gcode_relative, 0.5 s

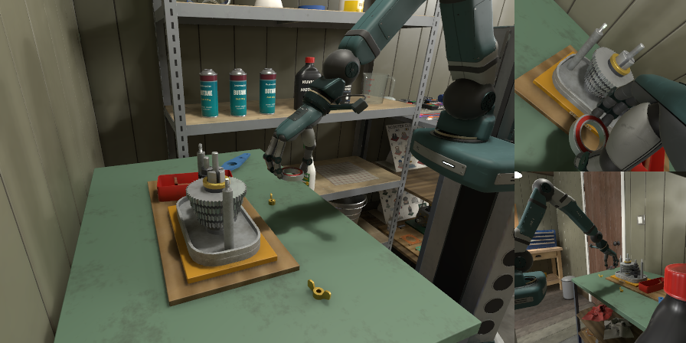R 568 153 923, 0 0 -100, 97 26 0, 47, tips 15 15 124, 24 77 125, 6 77 125. Camera 716 764 1176, -11 -92 -38, -99 12 1

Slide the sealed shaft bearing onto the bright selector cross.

G91 G1 X83.9 Y30.2 Z69.0 A0.0 B0.0 C0.5 S31.8
